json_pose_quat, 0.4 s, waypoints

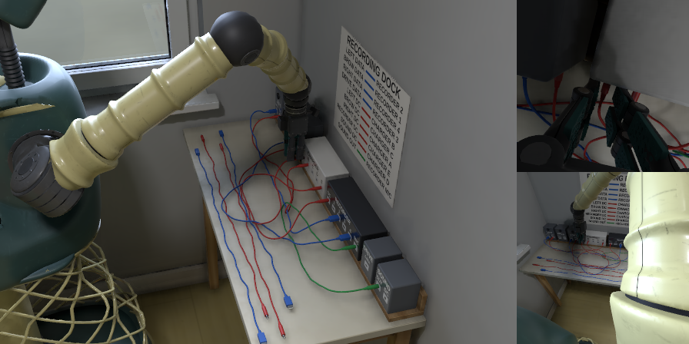R 784 -1 836, 0 0 -100, -13 -99 0, 19. Base. Camera 76 -1418 1904, 31 75 -59, 92 -38 0
{"arm": {"position": [0.784, -0.001, 0.836], "rotation": [0.001, -0.998, 0.066, -0.001], "gripper": 0.019}, "base": [0.000, 0.000, 0.000]}

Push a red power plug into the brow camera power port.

{"arm": {"position": [0.761, 0.018, 0.884], "rotation": [0.003, -1.000, 0.000, 0.000], "gripper": 0.021}, "base": [0.000, 0.000, 0.001]}
